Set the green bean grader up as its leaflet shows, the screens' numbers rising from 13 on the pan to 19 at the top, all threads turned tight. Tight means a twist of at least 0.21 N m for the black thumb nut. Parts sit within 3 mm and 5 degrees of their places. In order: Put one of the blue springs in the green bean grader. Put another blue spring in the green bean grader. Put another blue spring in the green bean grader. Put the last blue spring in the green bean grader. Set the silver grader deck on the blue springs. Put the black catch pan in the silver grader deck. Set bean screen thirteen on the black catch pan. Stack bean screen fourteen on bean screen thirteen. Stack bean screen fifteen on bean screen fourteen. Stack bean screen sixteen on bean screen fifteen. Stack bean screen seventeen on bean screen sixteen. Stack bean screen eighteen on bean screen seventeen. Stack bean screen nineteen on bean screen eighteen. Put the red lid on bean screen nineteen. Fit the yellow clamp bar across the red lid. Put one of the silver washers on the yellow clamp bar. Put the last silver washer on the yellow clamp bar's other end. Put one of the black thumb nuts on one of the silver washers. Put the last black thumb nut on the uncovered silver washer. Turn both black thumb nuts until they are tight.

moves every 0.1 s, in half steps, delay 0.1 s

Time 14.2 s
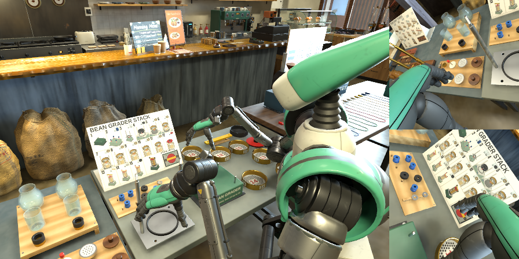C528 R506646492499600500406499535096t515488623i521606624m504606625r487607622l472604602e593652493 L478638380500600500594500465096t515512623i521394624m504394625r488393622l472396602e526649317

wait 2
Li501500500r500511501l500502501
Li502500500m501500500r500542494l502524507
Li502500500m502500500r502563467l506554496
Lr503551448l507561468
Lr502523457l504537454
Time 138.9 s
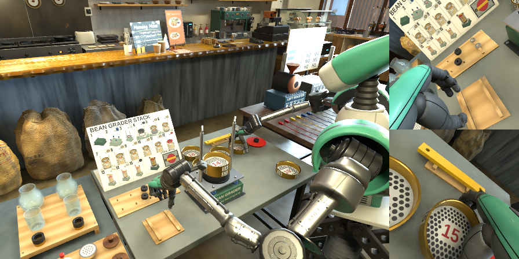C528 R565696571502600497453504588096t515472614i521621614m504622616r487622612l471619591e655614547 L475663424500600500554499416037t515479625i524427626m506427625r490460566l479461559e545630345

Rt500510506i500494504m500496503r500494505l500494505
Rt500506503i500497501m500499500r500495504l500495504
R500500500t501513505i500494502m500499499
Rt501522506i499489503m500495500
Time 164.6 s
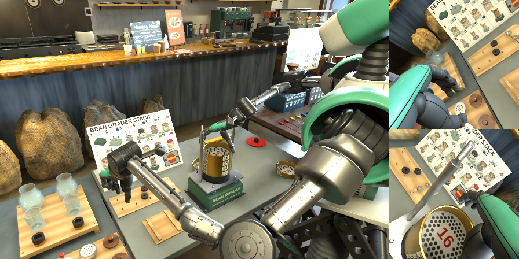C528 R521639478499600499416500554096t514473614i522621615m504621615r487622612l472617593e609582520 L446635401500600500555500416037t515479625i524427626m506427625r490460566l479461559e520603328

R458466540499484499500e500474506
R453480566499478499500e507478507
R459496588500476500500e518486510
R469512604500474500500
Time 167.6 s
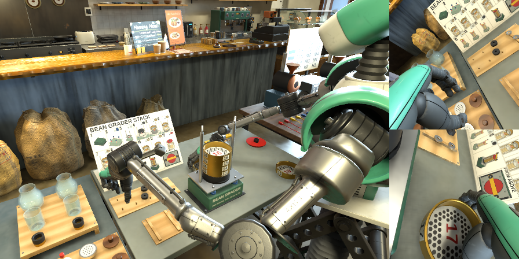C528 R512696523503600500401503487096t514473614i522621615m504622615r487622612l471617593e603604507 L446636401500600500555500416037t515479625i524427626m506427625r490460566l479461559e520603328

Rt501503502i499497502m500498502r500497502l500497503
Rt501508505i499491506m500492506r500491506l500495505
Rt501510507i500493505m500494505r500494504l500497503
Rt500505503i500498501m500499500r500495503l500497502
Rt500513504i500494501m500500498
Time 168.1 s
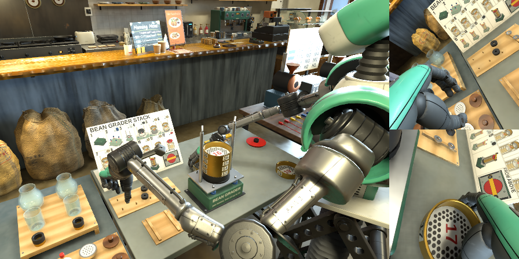C528 R512695523503600501401503487096t515477617i521616618m504616620r487616616l471613596e603604507 L446635401500600500555500416037t515479625i524427626m506427625r490460566l479461559e520603328

Rt501522506i499489503m500497499
Ri499489503
Rt501519505i499486505m500494502r500498502l500501499
Ri499485505
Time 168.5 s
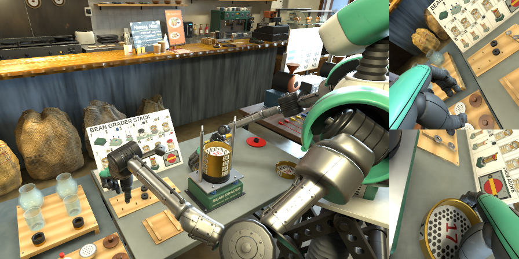C528 R512696523503600501401503487096t515484620i521615618m504615618r487614617l472608600e603604507 L446635401500600500555500416037t515479625i524427626m506427625r490460566l479461559e520603328

Ri499485506
R500500500
R500496500
R500480500
R499456501e513466530
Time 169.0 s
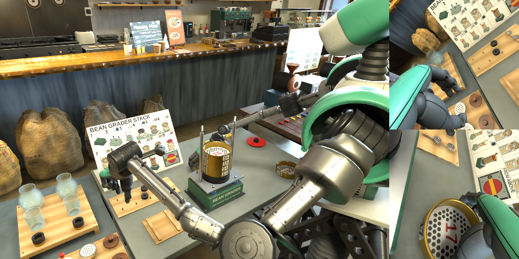C528 R512695523503600500401503487096t516484620i521615618m503614619r488612619l473606601e603604507 L446635401500600500555500416037t515479625i524427626m506427625r490460566l479461559e520603328

R496424501500506500500
R496402501500514500500
R494390497500522500500
R493386493500526500500t499517504
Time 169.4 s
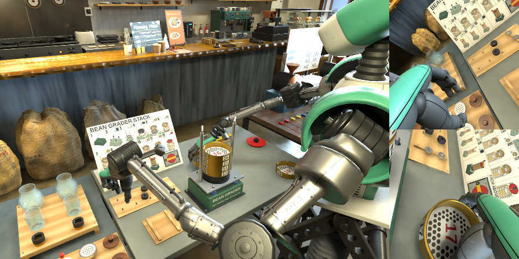C528 R512682523503600501400503491096t516484620i521614619m503614619r488612619l473606601e608594515 L446636401500600500555499416037t515479625i524427626m506427625r490460566l479461559e520603328

R491384486499528499500
R488386480499530499500
R488388472499530499500
R491390463500528500500i499485505m501495502e503456511
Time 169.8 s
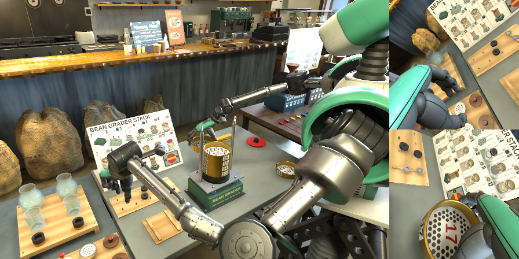C528 R510659521503600500401503511096t515484620i521614619m503614619r488612619l473606601e613583521 L446635401500600500555500416037t515479625i524427626m506427625r490460566l479461559e520603328

R492394451500528500500
R497404441500528497500
R503420428500528497500
R512442419499526499500
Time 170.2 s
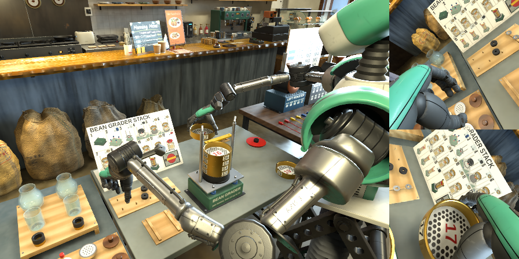C528 R509638511503600499405503532096t515484620i521614619m504614620r488612619l473607601e613575523 L446635401500600499555499416037t515479625i524427626m506427625r490460566l479461559e520603328

R524468409499526499500
R536488401499526499500t499516504e474496492
R544504401500524497500
R546510410500522497500
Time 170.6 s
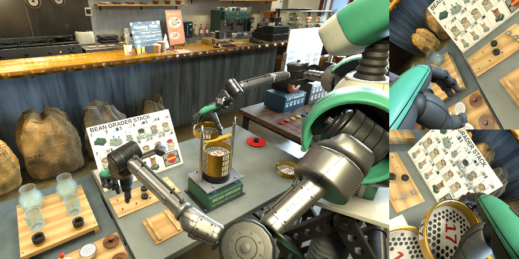C528 R514630493502600498413503549096t515484620i521614619m504614620r488612619l473607601e610573522 L446635401500600499555499416037t515479625i524427626m506427625r490460566l479461559e520603328

R536512432500516497500
R525508457500510497500
R515504476
R508502489500502500500
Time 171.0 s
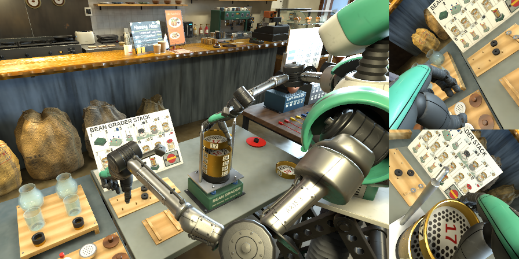C528 R521632479503600498420503560096t515484620i521614619m504614620r488612619l473607600e606575520 L446635401500600500555500416037t515479625i524427626m506427625r490460566l479461559e520603328

Rt500515504i498484505
hold
hold
R501510499
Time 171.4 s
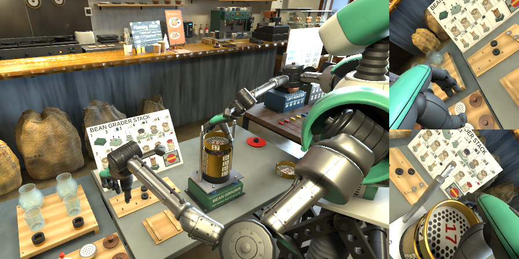C528 R522632478502600498421503561096t515483620i521613619m504614620r488612619l473607600e606576520 L446635401500600500555500416037t515479625i524427626m506427625r490460566l479461559e520603328

R503520497500500503500
R503524497
R501518499
R500514500
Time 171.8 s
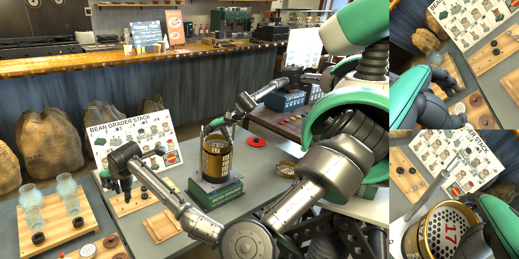C528 R522636477501600498420502561096t515483620i521613619m504614620r488612619l473607600e606577520 L446635401500600500555500416037t515479625i524427626m506427625r490460566l479461559e520603328

R500512500
R500508500
R500504500
Rt500515504m501495501
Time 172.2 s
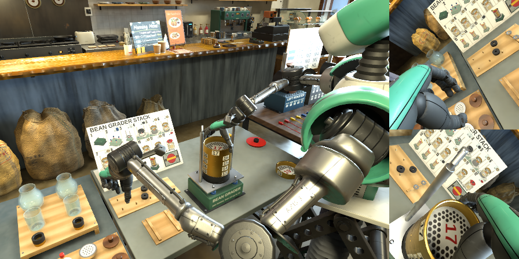C528 R522638477501600498420502561096t515483620i521613619m504614620r488612619l473607600e606579519 L446635401500600500555500416037t515479625i524427626m506427625r490460566l479461559e520603328

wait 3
R501500501t500512503i499488504m501496501l499501499
Rt500504501i500496501m500499500l500501500
Rt500499500i500501500m500501500
Rt500498499i500501499m500501499r500502499l500502498
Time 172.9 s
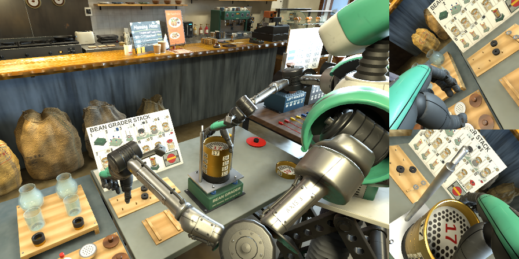C528 R522638477501600499420501561096t515483620i521614618m504614620r488612619l473607600e606579519 L446635401500600500555500416037t515479625i524427626m506427625r490460566l479461559e520603328

Rt500497498i500501499m500502498r500503498l500502498
Rt499498499i500501499m500502498r500504498l500503498
Rt499495497i499506496m500506496r500507495l500506496
Rt499493496i500507495m500505497r500508494l500509493
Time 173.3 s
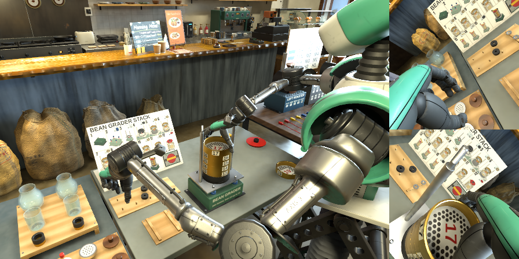C528 R522638478501600499420502561096t515479618i521617617m504617618r487616617l472611598e606579520 L446635401500600500555500416037t515479625i524427626m506427625r490460566l479461559e520603328

Rt500494496i500504497
R500500500i500501500r500502498l499504496
R500496500t501498499i500499501
R500482500e500486503
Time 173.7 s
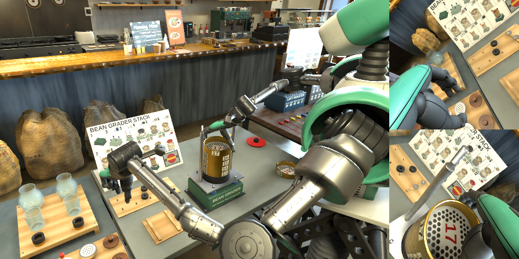C528 R522638478501600498420502561096t515473614i521622614m504621615r487622612l472617593e606579519 L446635401500600500555500416037t515479625i524427626m506427625r490460566l479461559e520603328

R499464501
R497456509
R492458520
R482466544500504500500
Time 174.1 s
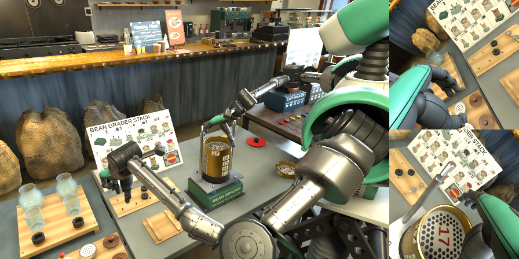C528 R522631479501600498420502561096t515472614i521621614m504621615r487622612l472616593e606576520 L446635401500600500555500416037t515479625i524427626m506427625r490460566l479461559e520603328

R474476570
R473488591500506500500
R480500603e527490510
R494516606499504499500e534494511
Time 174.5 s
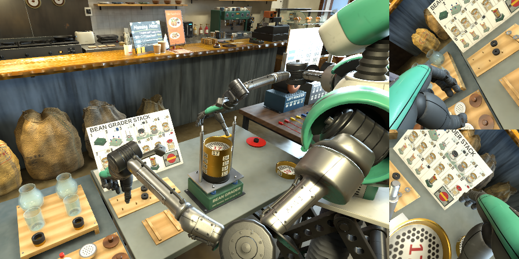C528 R517627494502600498423502563096t515472614i521621614m504621615r487622612l472616593e609573522 L446635401500600500555500416037t515479625i524427626m506427625r490460566l479461559e520603328

R510530605e543504511
R524550593e544510509
R529562585
R532572576
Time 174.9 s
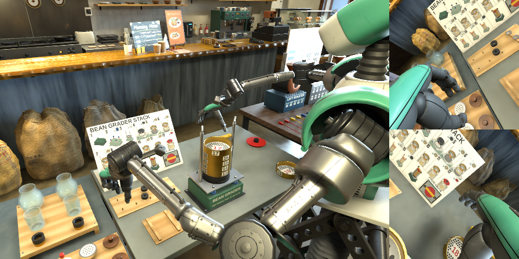C528 R519635514503600497423504564096t515472614i521621614m504621615r487622612l472616593e618573524 L446636401500600500555500416037t515479625i524427626m506427625r490460566l479461559e520603328

R532580570500498500500
R530584566
R530586563500498500500
R530588560
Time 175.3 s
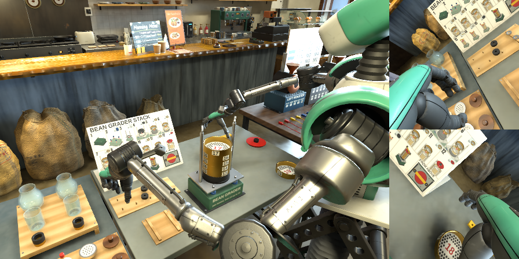C528 R525652529503600497422504563096t515472614i521621614m504621615r487622612l472616593e624578524 L446635401500600500555500416037t515479625i524427626m506427625r490460566l479461559e520603328

R530588560501498501500e504520496
R530588560501498501500
R529586559500498500500
R529584556500498500500
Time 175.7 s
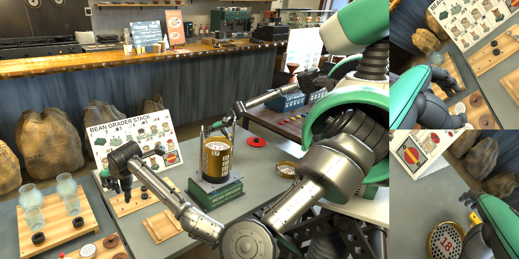C528 R531671542503600497421504562096t515472614i521621614m504621615r487622612l472616593e626582523 L446635401500600500555500416037t515479625i524427626m506427625r490460566l479461559e520603328

R525576552
R517558539501498501500
R510536524
R504518513
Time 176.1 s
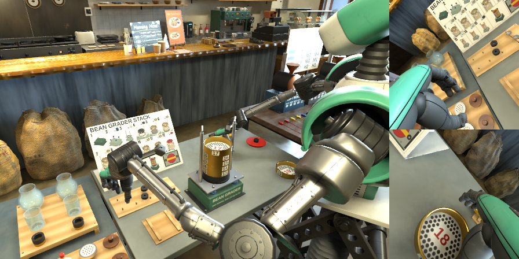C528 R536685552503600497420504560096t515472614i521621614m504621615r487622612l472616593e623588521 L446635401500600499555499416037t515479625i524427626m506427625r490460566l479461559e520603328

R503508506
R501502501
hold
hold
hold
